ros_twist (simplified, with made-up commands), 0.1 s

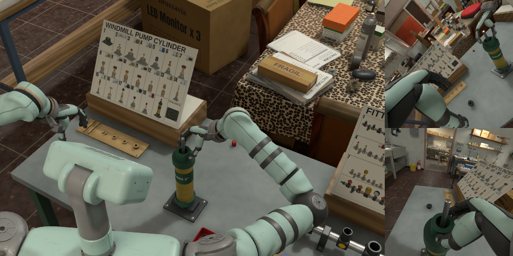R 468 -129 265, -31 44 -84, 81 58 0, 37, tips 13 19 104, 20 70 105, 5 67 105. L 387 163 401, 0 0 -100, -92 39 0, 63, tips 12 -1 104, 20 -77 105, 6 -77 105. Base. Camera -414 -245 1214, 72 8 -69, 10 -100 -1

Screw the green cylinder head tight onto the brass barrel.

right_twist: {linear: {x: 0.000, y: 0.000, z: 0.000}, angular: {x: 0.00, y: 0.00, z: 0.00}}
right_gripper: {position: 0.020}
right_thumb: {thumb_x: 0.000, thumb_y: 0.037, thumb_z: -0.012}
right_index: {index_x: -0.001, index_y: -0.041, index_z: -0.011}
right_middle: {middle_x: 0.000, middle_y: -0.041, middle_z: -0.011}
left_twist: {linear: {x: 0.000, y: 0.000, z: 0.000}, angular: {x: 0.00, y: 0.00, z: 0.00}}
left_gripper: {position: 0.063}
left_thumb: {thumb_x: 0.000, thumb_y: 0.000, thumb_z: 0.000}
left_index: {index_x: 0.000, index_y: 0.000, index_z: 0.000}
left_middle: {middle_x: 0.000, middle_y: 0.000, middle_z: 0.000}
cmd_vel: {linear: {x: 0.000, y: 0.000}, angular: {z: 0.00}}
